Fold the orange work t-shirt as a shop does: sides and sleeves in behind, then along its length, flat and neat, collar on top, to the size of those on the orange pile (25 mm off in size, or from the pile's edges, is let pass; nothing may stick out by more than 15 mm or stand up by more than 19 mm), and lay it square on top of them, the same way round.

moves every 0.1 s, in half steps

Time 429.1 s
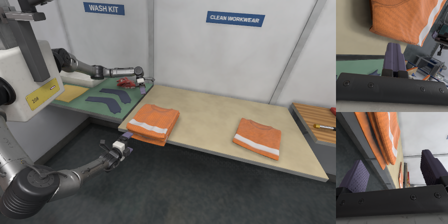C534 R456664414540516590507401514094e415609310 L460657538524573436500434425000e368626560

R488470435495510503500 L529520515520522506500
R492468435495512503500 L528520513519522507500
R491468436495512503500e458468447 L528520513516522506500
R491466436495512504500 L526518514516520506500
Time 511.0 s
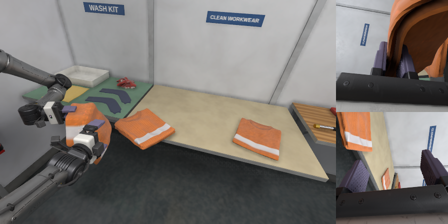C534 R444607368517516597503401516094e422566250 L402612408598500520499600503020e342614479

L529482515509502500500
L531480514509504500500
L532480516510504502500
L534478517512502501500e519466518
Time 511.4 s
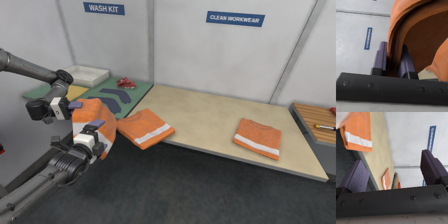C534 R444607368517516597503401516094e422566250 L409608411598500518498599510020e345609482

L537476518512504501500e520462519
L540476519512504501500e515462519
L540476521512504501500e515462517
L542474520513504500500
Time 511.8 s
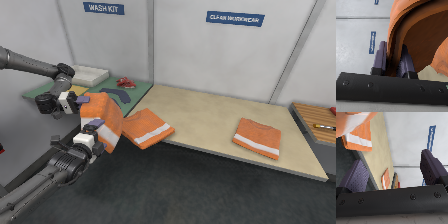C534 R444607368517516597503401516094e422566250 L417603415599500515497598519020e348600487

L544476519516504501500
L545482517516504501500
L546486514517504499500
L547488511521506497500
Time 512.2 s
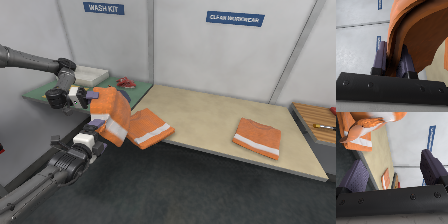C534 R444607368517516597503401516094e422566250 L427599419599499512497595531020e351593489

L549490511522506499500e520464506
L549492511522504499500e523464503
L551492510521506497500
L551492510522506499500
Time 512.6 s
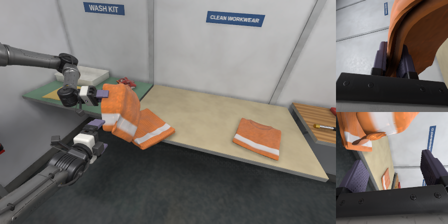C534 R444607368517516597503401516094e422566250 L438597421600496507500589546020e356586490

L552490512523506498500
L552490512523506498500
L554492513523506498500
L554492513523506498500e523468494
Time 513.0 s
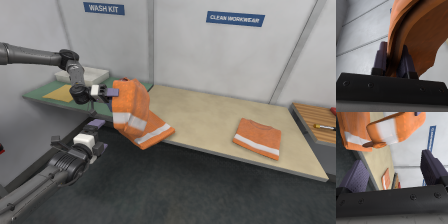C534 R444607368517516597503401516094e422566250 L448595423600495503503581559020e359580490

L553492511523504498500
L553490511523504498500
L553492511523506498500
L552490512523506498500
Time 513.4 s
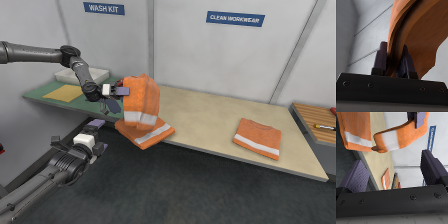C534 R444607368517516597503401516094e422566250 L460594426600494498506569572020e364574488

L552490512523506498500
L552490512523506498500e521472488
L552492512523506498500e524474485
L552492512522504496500e523476483
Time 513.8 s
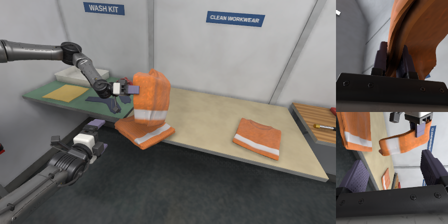C534 R444607368517516597503401516094e422566250 L473592429599494491511553584020e369569485

L551494510521504497500e520482482
L548492509522506499500
L547492511522506499500
L547492511521504497500
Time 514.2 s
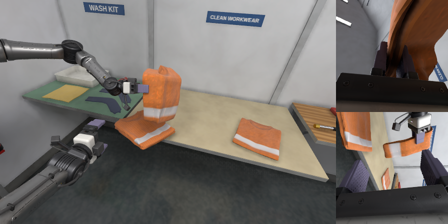C534 R444607368517516597503401516094e422566250 L484590431599495486515539591020e374565480

L546494510519504498500
L544494509519504498500
L542494509519504498500
L539494508517504499500
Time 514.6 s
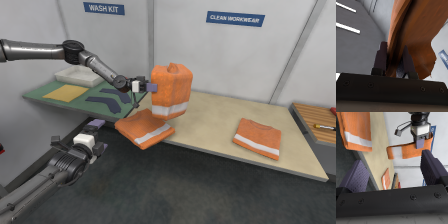C534 R444607368517516597503401516094e422566250 L494589433598496482519525595020e379565475

L536494507517504499500
L536494507516504497500
L535494508514504498500
L532496507514502498500
